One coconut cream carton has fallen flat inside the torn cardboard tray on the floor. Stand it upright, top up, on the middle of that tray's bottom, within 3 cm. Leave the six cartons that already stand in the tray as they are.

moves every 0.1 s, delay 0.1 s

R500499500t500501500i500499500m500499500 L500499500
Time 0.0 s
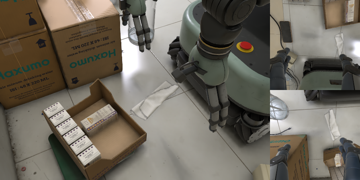C550 R498622415500600500545500411126t500425646i512574647m488574647e519551424 L534608335500600500455500589126t500575645i512426647m488426647e556540345

R505503495t500512500i500488500m500488500
R513509487499499501500
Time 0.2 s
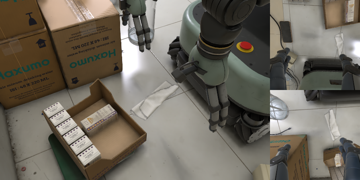C550 R498622414500600500545500411126t500428646i512571647m488571647e519551423 L534608335500600500455500589126t500575645i512426647m488426647e556540345

R522517475499497502500t500511499i500489499m500489499
R528523464498496502500t500507499i500490499m500490499
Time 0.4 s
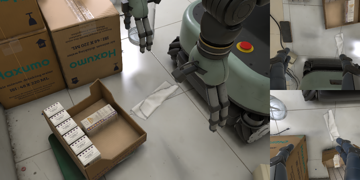C550 R503626409499600499547500412106t500438646i512561647m488561647e522553421 L534608335500600500455500589126t500575645i512426647m488426647e556540345

R525525454498496503500t500506500i500489500m500489500
R516525447498496503500t500506500i500488500m500488500
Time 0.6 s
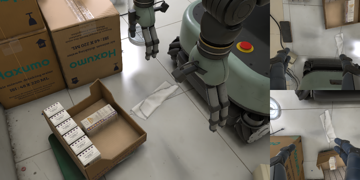C550 R507630401497600499549500413096t500441646i512554647m488554647e527556415 L534608335500600500455500589126t500575645i512426647m488426647e556540345

R502521444498496503500t500506500i500488500m500488500
R487516443497495503500t500507500i500495500m500495500
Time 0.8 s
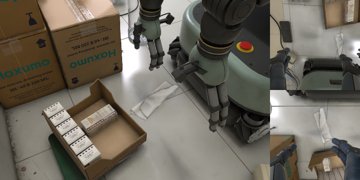C550 R507634391495600498551501414085t500445646i512547647m488547647e528560408 L534608335500600500455500589126t500575645i512426647m488426647e556540345

R474511446497495502500t500508500i500495500m500495500
R463507449497496503500t500509500i500497500m500497500
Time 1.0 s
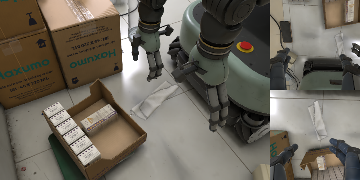C550 R503636384494600496553500415081t500448646i512546647m488546647e524563400 L534608335500600500455500589126t500575645i512426647m488426647e556540345

R456503453497496503500t500498500i500498500m500498500
R451501458497496503500t500503500i500493500m500493500
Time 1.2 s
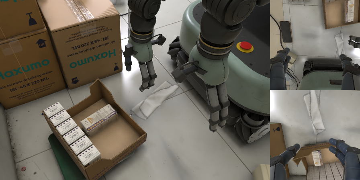C550 R496637375492600495555500416075t500452646i512544647m488544647e518564393 L534608335500600500455500589126t500575645i512426647m488426647e556540345

R449500461498495503500t500503500i500499500m500499500
R447501464498496503500
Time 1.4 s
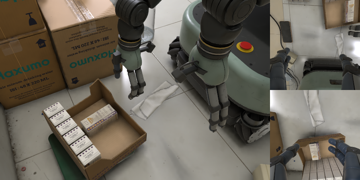C550 R487637369491599493557500418072t500452646i512541647m488541647e510565387 L534608335500600500455500589126t500575645i512426647m488426647e556540345

R446503465498496503500i500499500m500499500
R446506466497496503500t500508500i500493500m500493500
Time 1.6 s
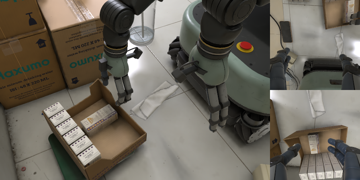C550 R475638361489599492560500420070t500455646i512542647m488542647e502567382 L534608335500600500455500589126t500575645i512426647m488426647e556540345

R454510469497496503500t500501500i500501500m500501500
R465513475498496503500
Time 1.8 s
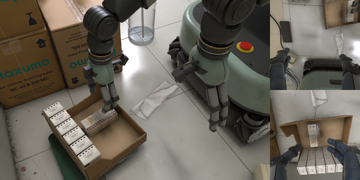C550 R469639357488599490561500421063t500458646i512539647m488539647e494569377 L534608335500600500455500589126t500575645i512426647m488426647e556540345

R479512483
Rt500499500
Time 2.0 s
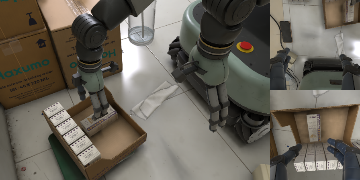C550 R464641353487599490563500422069t500456646i512542647m488542647e490571374 L534608335500600500455500589126t500575645i512426647m488426647e556540345

R497502497
hold
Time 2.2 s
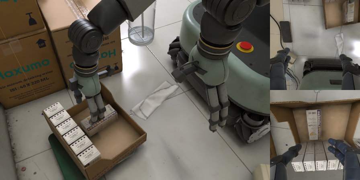C550 R463642353487599489563500422070t500456646i512543647m488543647e489572373 L534608335500600500455500589126t500575645i512426647m488426647e556540345

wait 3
R500499500
hold
hold
L500500500
R500504500e500505500 L500505500e500506500
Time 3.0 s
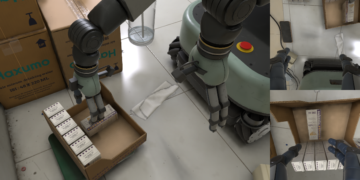C550 R463642353487599489563500422070t500456646i512543647m488543647e489572374 L534608335500600500455500589126t500575645i512426647m488426647e556540345

R500512500e500513500 L500512500e500513500
R500518500e500518500 L500518500e500519499
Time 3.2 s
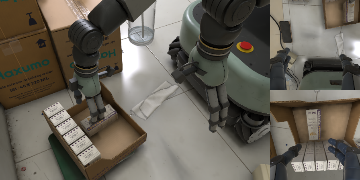C550 R463644353487599489563500422070t500456646i512543647m488543647e489574374 L534610335500600500455500589126t500575645i512426647m488426647e556542345

R500516500e500517500 L500516500e500517500
R500509500 L500510500
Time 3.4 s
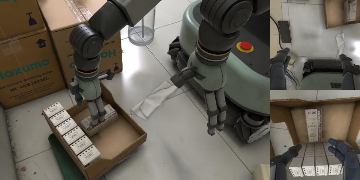C550 R463647353487599489563500422070t500456646i512543647m488543647e489577374 L534613335500600500455500589126t500575645i512426647m488426647e556545345

hold
hold
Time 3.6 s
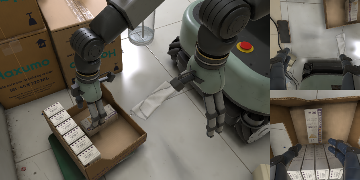C550 R463648353487599489563500422070t500456646i512543647m488543647e489578374 L534614335500600500455500589126t500575645i512426647m488426647e556546345

hold
R500512500t500505500i500495500m500495500
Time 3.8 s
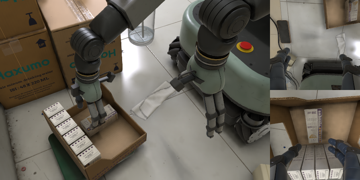C550 R463648353487599489563500422070t500456646i512543647m488543647e489578374 L534614335500600500455500589126t500575645i512426647m488426647e556546345

R500524500
R500534500t500505500i500495500m500495500
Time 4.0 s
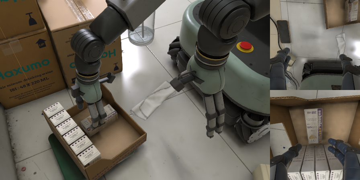C550 R463653353487599489563500422063t500460646i512539647m488539647e489581373 L534614335500600500455500589126t500575645i512426647m488426647e556546345

R500535500i500498500m500498500
R500529500499500501500t500509498i500493499m500493499
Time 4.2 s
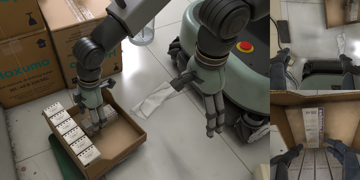C550 R463658353487599489563500422060t500461646i512538647m488538647e489586373 L534614335500600500455500589126t500575645i512426647m488426647e556546345

R500522501t500505500i500496500m500496500
R500512501t500512498i500491499m500491499
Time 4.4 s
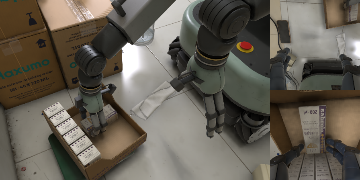C550 R463662353486598489563500422052t500466645i512535646m488535646e489590373 L534614335500600500455500589126t500575645i512426647m488426647e556546345

R500505500500500500500t500496501i500502501m500502501
hold
